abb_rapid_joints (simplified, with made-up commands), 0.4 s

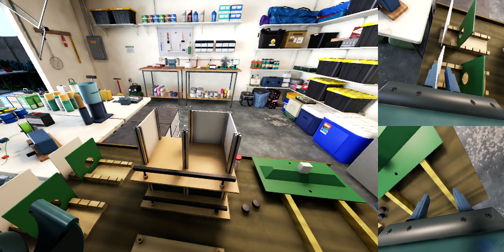R joints 97 63 -108 68 -83 81 15, 503 -497 155, 0 0 -100, -20 -98 0, 57. L joints 129 135 -91 86 -97 87 -39, 153 724 200, 56 11 -82, 20 -98 1, 20. Torso joints 489. Base. Head 19 31. Camera 114 30 570, 81 28 -51, 33 -94 0
T_ROB_R: MoveAbsJ [97.4,63.4,-107.6,68.4,-82.8,81.1,15.5], v10, fine, tool0;
T_ROB_R: g_MoveTo 56.9;
T_ROB_L: MoveAbsJ [129.1,135.5,-91.5,86.4,-97.5,86.6,-39.1], v10, fine, tool0;
T_ROB_L: g_MoveTo 19.7;
Set_torso [489.1];
Set_base [0.0,0.0,0.0];
Set_head [19.3,30.6];

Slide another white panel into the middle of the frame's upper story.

T_ROB_R: MoveAbsJ [97.5,63.4,-107.6,68.5,-82.8,81.2,15.5], v10, fine, tool0;
T_ROB_L: MoveAbsJ [129.3,135.9,-92.2,86.6,-97.8,85.9,-39.3], v20, fine, tool0;
